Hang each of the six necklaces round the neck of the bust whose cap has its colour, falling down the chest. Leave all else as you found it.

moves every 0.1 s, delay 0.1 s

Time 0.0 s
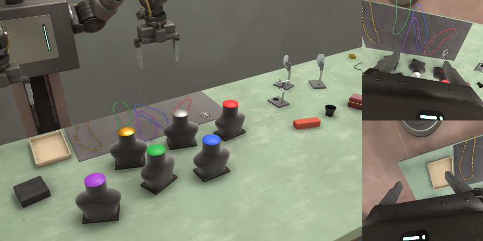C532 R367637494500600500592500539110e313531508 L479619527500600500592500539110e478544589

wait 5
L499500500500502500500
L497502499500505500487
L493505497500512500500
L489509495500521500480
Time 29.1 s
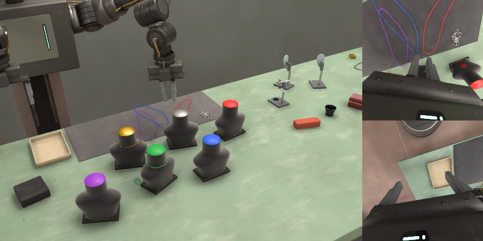C532 R367637494500600500592500539110e313530508 L488651522506600496600494494019e490566582

L504530521503494505500
L502517513502497503500
L501509507
L500503502500499500500
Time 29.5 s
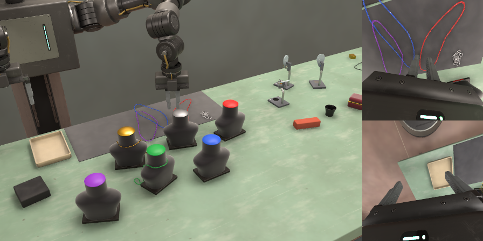C532 R367637494500600500592500539110e313530508 L489662530500600500600500501019e495574587

hold
hold
hold
L499501502500502500500
L499504506500504500503
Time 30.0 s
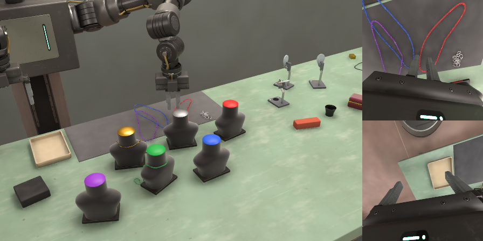C532 R367637494500600500592500539110e313530508 L489662530500600500600500502019e495575588

L498509514500508500500
L497515521500512500505
L496518521500512500500e506507517
L497518516500509500500e504507511
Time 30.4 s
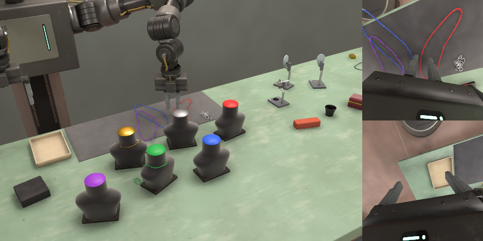C532 R367637494500600500592500539110e313530508 L489667536500600500599500489024e497577592

L498513509500505500500e502505505
L499509504
L500504500
hold
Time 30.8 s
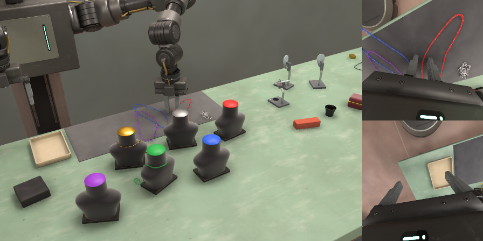C532 R367637494500600500592500539110e313531508 L488672539500600500599500483024e498579595

hold
L500501500500500500476
hold
hold
hold
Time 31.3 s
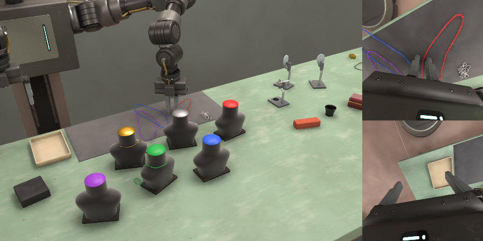C532 R367637494500600500592500539110e313531508 L488672539500600500599500483009e498579595

hold
hold
hold
hold
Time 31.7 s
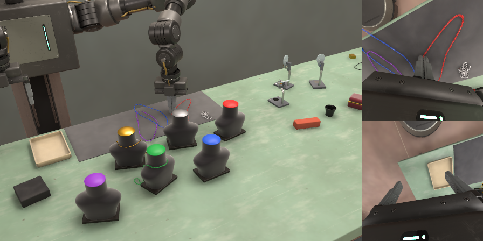C532 R367637494500600500592500539110e313531508 L488672539500600500599500483000e498579595

hold
hold
hold
hold
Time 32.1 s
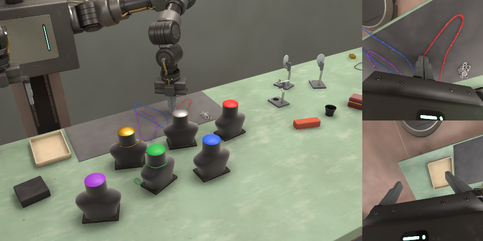C532 R367637494500600500592500539110e313531508 L488672539500600500599500483000e498579595

L501500499
L501498499
L501492499500501500500
L501483497499502498500
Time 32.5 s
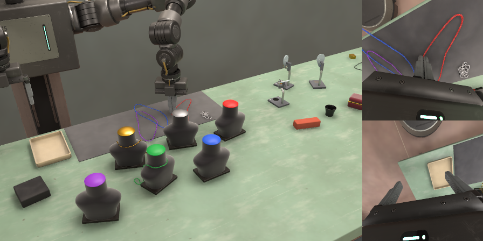C532 R367637494500600500592500539110e313531508 L488671539500600500599500483000e498579595

L503473494497504496500
L505465490495506493500
L508458484494509490500
L510455479493511487500e491474500
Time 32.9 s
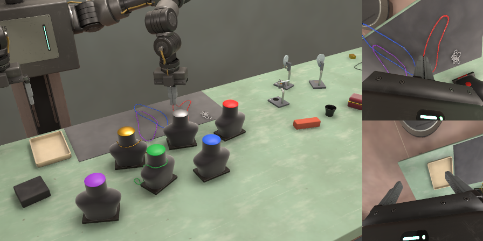C532 R367637494500600500592500539110e313531508 L490660536507600495597492476000e497575596

L513454476492511485500e490474499
L514455473492512485500e490476498
L515459471493512485500
L518464469493511485500
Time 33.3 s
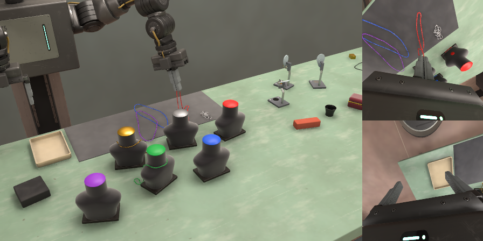C532 R367637494500600500592500539110e313530508 L495641526524595481588470463000e494565596

L523470472494510485500
L527476476494510485500
L533484485495509485500
L539488492495509485500e504505512
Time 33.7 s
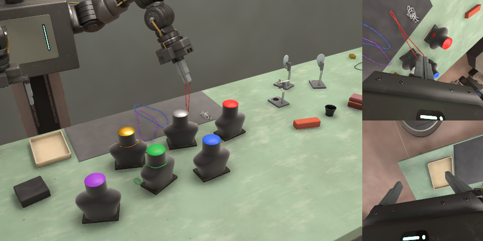C532 R367637494500600500592500539110e313530508 L504630514539586468574450455000e491560594

L540492498496507488500e506507516
L537494501497505491500e509513516
L530496502498503494500e510517512
L521497501499502496500
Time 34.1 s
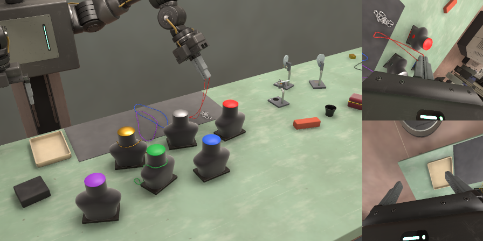C532 R367637494500600500592500539110e313530508 L520626513548578460561437451000e493564599

L512498500
L506498500
hold
hold
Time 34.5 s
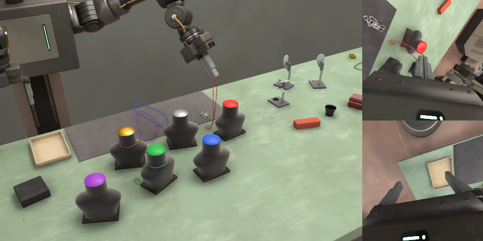C532 R367637494500600500592500539110e313531508 L524626513549577459559436451000e495567601

hold
hold
hold
hold
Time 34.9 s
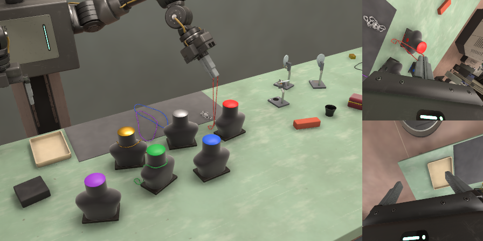C532 R367637494500600500592500539110e313531508 L524626513550576459559436451000e495567602

hold
L500502500
L501505499
L504513497
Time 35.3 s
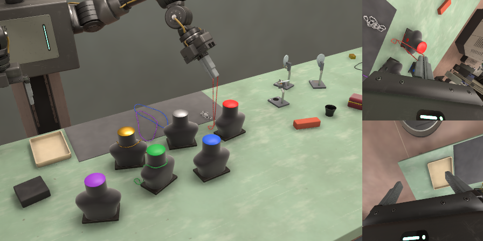C532 R367637494500600500592500539110e313530508 L524626513550576459559436451000e495567601

L508520494e505515495
L513524491e506520491
L518523488
L521517484
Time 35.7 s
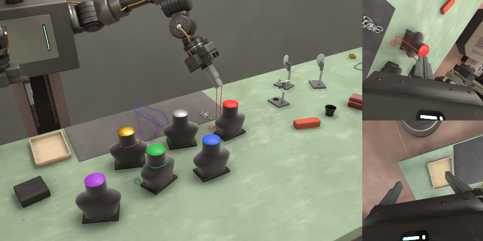C532 R367637494500600500592500539110e313531508 L528634510549577459559436451000e497572599

L522511482
L521507481
L521505482
L519505483
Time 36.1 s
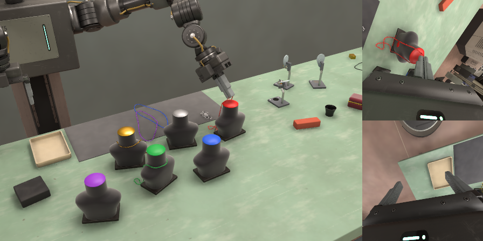C532 R367637494500600500592500539110e313531508 L537639503549577459559436451000e497576592

L517506485e498510483
L511505490e500511489
L505503495e500506494
hold
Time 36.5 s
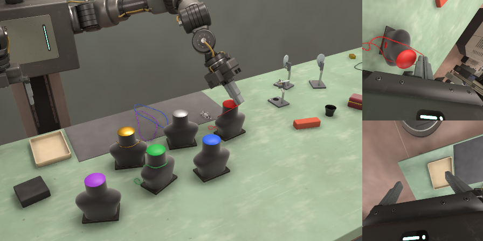C532 R367637494500600500592500539110e313531508 L543642497549577459559436451000e496580585

L500500500
hold
hold
hold
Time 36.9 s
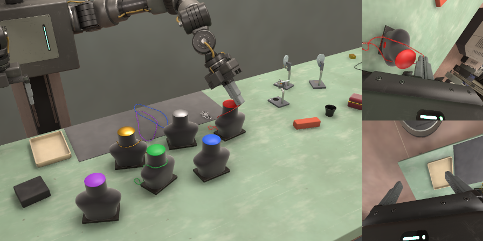C532 R367637494500600500592500539110e313531508 L543642497550576459559436451000e495580585

hold
hold
L502500502499498502500
L505502505497494504500
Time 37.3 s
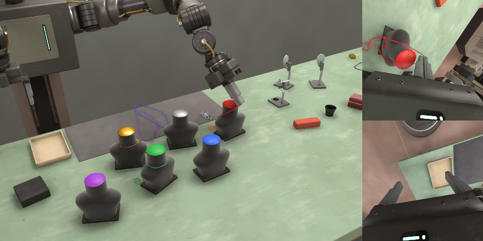C532 R367637494500600500592500539110e313531508 L543642497549577459559436451000e495580585

L510505513492485509500
L513508520487476513500
L511509525484470516500
L506510527484468518500
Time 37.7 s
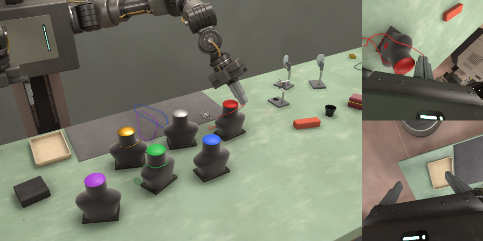C532 R367637494500600500592500539110e313531508 L547644503548578461577441476000e497582588

L498508526484467519500
L492506523486468518500
L485504518488469518500e502502511
L481502514489470518500e501499506
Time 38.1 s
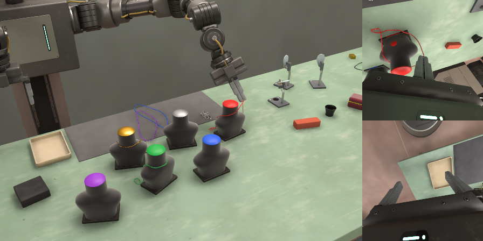C532 R367637494500600500592500539110e313531508 L546647513544583465590464526000e500587595

L477498508490472516500e500497502
L476498504492475514500
L481497501495482510500
L489499500497490507510
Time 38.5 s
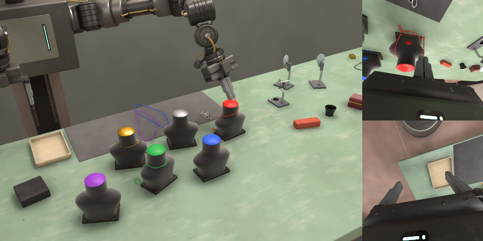C532 R367637494500600500592500539110e313530508 L537647516537588470578488561000e500586596

L496499500499496503509
L499500501
hold
L500500500500500500500
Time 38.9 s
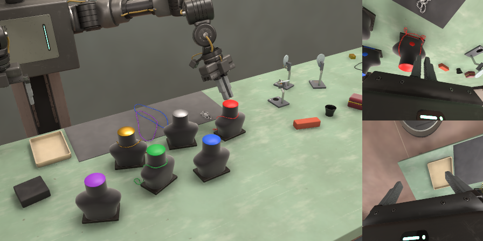C532 R367637494500600500592500539110e313530508 L536647516535589471575492566009e500586595

hold
hold
hold
hold
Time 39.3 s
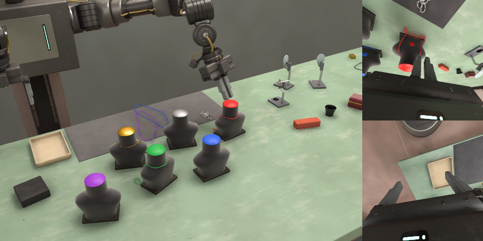C532 R367637494500600500592500539110e313530508 L536647516535589471575492566009e500586595

hold
hold
hold
hold
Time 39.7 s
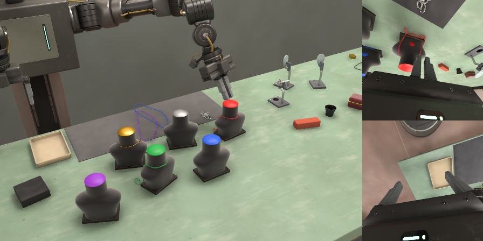C532 R367637494500600500592500539110e313530508 L536647516535589471575492566009e500586595

hold
hold
L499497500
L499495500
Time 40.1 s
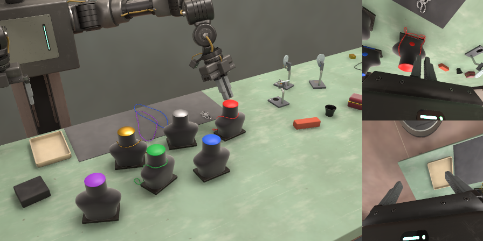C532 R367637494500600500592500539110e313530508 L536647516535589471575492566009e500586595

L497488500501502500500e498491498
L495483500503506501505e495481499
L489482502506515501500e494475499
L483487503510524501503e493475500
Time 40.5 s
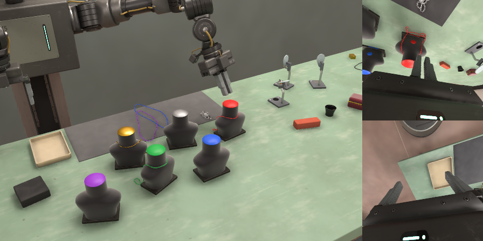C532 R367637494500600500592500539110e313531508 L534642516533590471579491561009e499582595

L478496504513531499500e494480498
L476503505514535498500e495486496
L475508506515537496500
L474508505514538494500
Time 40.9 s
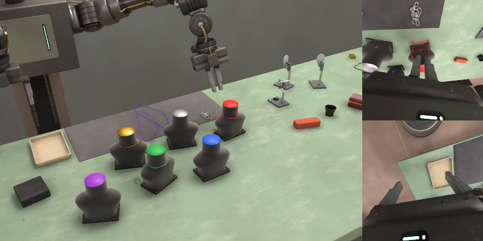C532 R367637494500600500592500539110e313531508 L526641519523594475596481518012e497574595

L472509505512539493500
L471509505511540493503
L470510506509539493500
L468510506507540494504
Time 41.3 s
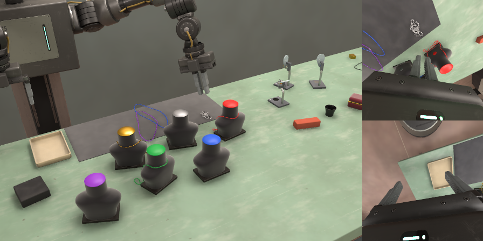C532 R367637494500600500592500539110e313531508 L514644521521596479588472461014e496573595

L466511507506541496500e502500512
L465512507506541498500e502500510
L462513507506541500500e501500506
L460513507507541501500
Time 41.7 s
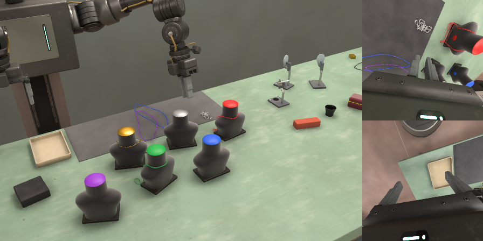C532 R367637494500600500592500539110e313531508 L500649524514596477550473418016e497573599

L458514508508542502500
L457514508508541502500
L456514508509541501500
L456514508509542500500e493494476
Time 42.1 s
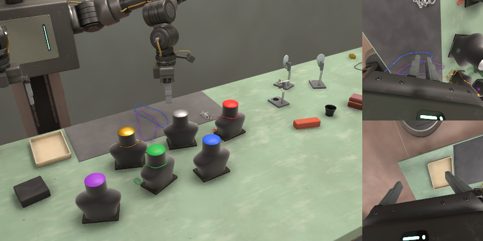C532 R367637494500600500592500539110e313531508 L484655528500599484496484401016e497574598

L458513508509540499500e491492473
L461512507508537498500e490492472
L468510506506530497500
L477508505504522498500
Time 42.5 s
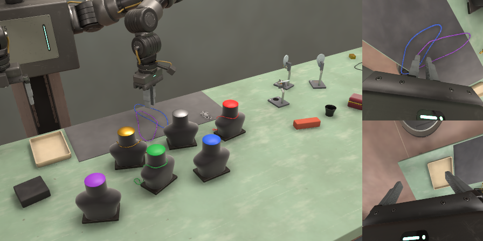C532 R367637494500600500592500539110e313531508 L467660531498600497444496417016e493571587

L487505503503513499500
L493502502502507499500
hold
L499500500500501500500
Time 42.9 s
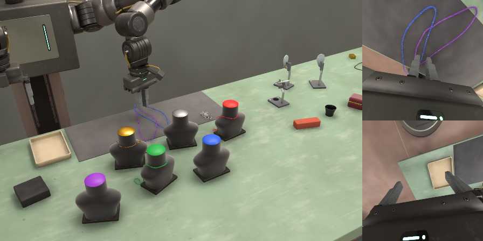C532 R367637494500600500592500539110e313531508 L462662533500600500431500428016e491570581

hold
hold
L500502499
L501504498
L502511495
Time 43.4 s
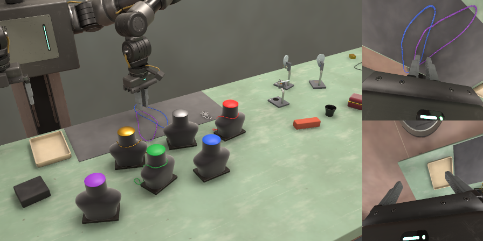C532 R367637494500600500592500539110e313531508 L462663532500600500430500428016e491570581

L503517493
L503520494
L502517495
L501512498
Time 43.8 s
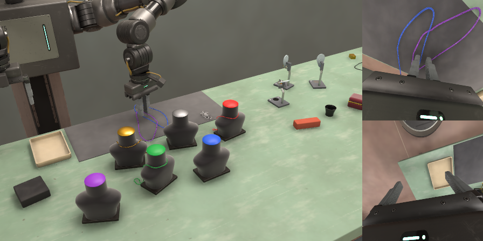C532 R367637494500600500592500539110e313531508 L463669530500600501431500428016e491574578

L500507499
L500508499499500500484
hold
hold
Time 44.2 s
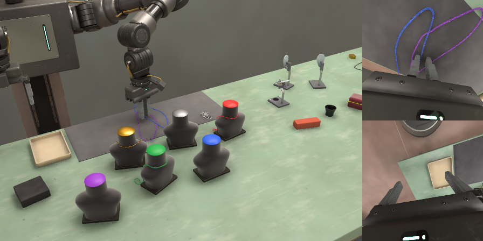C532 R367637494500600500592500539110e313531508 L463670530500600500430500428015e491575577

hold
hold
L499501504
hold
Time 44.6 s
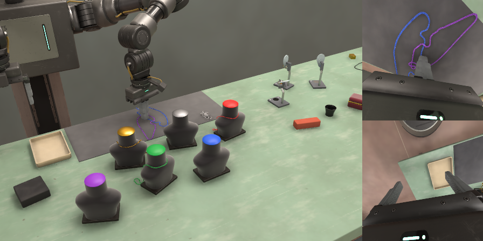C532 R367637494500600500592500539110e313531508 L463671529500600499431499428000e491576577

hold
hold
hold
hold
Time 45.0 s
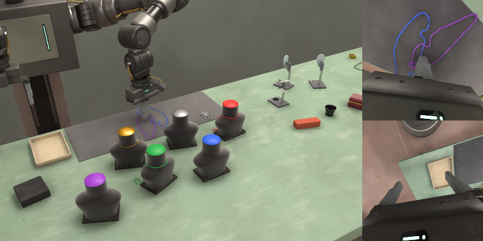C532 R367637494500600500592500539110e313531508 L463671529500600499430499428000e491576577

L499501503
L499499503
L499492503
L499482503
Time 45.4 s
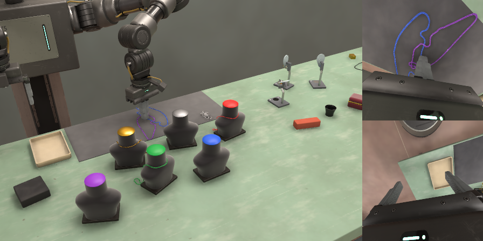C532 R367637494500600500592500539110e313531508 L463671529500600499430499428000e491576577

L500469501500498500500e496479508
L501461500500496501500
L504457499499492502500
L509457498497488502500
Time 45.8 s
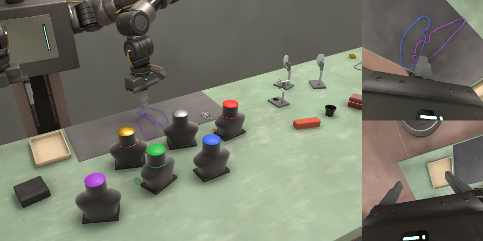C532 R367637494500600500592500539110e313530508 L464659529499600499433499426000e490569581

L514459498495482503500
L516460497494478504500
L517463497494476503500e501489524
L515466496494478502500e499489520
